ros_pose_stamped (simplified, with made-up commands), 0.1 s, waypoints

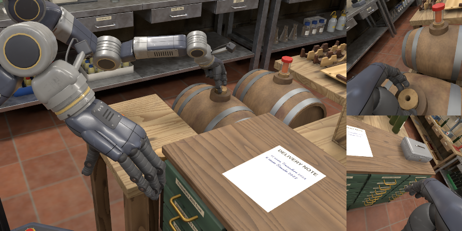R 538 -288 323, 0 0 -100, 100 0 0, 96, tips 15 -12 123, 21 106 124, 4 106 125, -13 107 122, -28 104 102. L 638 511 91, 32 -3 -95, -7 -100 0, 43, tips 16 -15 124, 24 -73 126, 7 -73 125, -10 -42 56, -22 -42 51. Base. Camera 696 -695 714, -16 83 -54, 98 21 3
right_pose: {position: {x: 0.5379, y: -0.2876, z: 0.3225}, orientation: {x: -0.707, y: -0.707, z: 0.000, w: 0.001}}
right_gripper: {position: 0.0960}
right_thumb: {thumb_x: 0.0150, thumb_y: -0.0120, thumb_z: 0.1231}
right_index: {index_x: 0.0211, index_y: 0.1056, index_z: 0.1242}
right_middle: {middle_x: 0.0040, middle_y: 0.1063, middle_z: 0.1253}
right_ring: {ring_x: -0.0125, ring_y: 0.1067, ring_z: 0.1216}
right_little: {little_x: -0.0281, little_y: 0.1044, little_z: 0.1022}
left_pose: {position: {x: 0.6376, y: 0.5107, z: 0.0905}, orientation: {x: 0.986, y: -0.036, z: 0.161, w: 0.008}}
left_gripper: {position: 0.0434}
left_thumb: {thumb_x: 0.0157, thumb_y: -0.0148, thumb_z: 0.1244}
left_index: {index_x: 0.0237, index_y: -0.0735, index_z: 0.1257}
left_middle: {middle_x: 0.0067, middle_y: -0.0730, middle_z: 0.1251}
left_ring: {ring_x: -0.0101, ring_y: -0.0417, ring_z: 0.0563}
left_little: {little_x: -0.0218, little_y: -0.0417, little_z: 0.0511}
base: {forward: 0.0000, left: 0.0000, turn_left: 0.000}

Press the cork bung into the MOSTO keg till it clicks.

right_pose: {position: {x: 0.5380, y: -0.2881, z: 0.3224}, orientation: {x: -0.707, y: -0.707, z: 0.000, w: 0.001}}
left_pose: {position: {x: 0.6377, y: 0.5190, z: 0.1008}, orientation: {x: 0.986, y: -0.039, z: 0.163, w: 0.009}}
left_gripper: {position: 0.0574}
left_thumb: {thumb_x: 0.0158, thumb_y: -0.0096, thumb_z: 0.1244}
left_index: {index_x: 0.0237, index_y: -0.0820, index_z: 0.1257}
left_middle: {middle_x: 0.0066, middle_y: -0.0822, middle_z: 0.1251}
left_ring: {ring_x: -0.0100, ring_y: -0.0401, ring_z: 0.0609}
left_little: {little_x: -0.0218, little_y: -0.0406, little_z: 0.0541}
base: {forward: -0.0001, left: 0.0000, turn_left: 0.000}
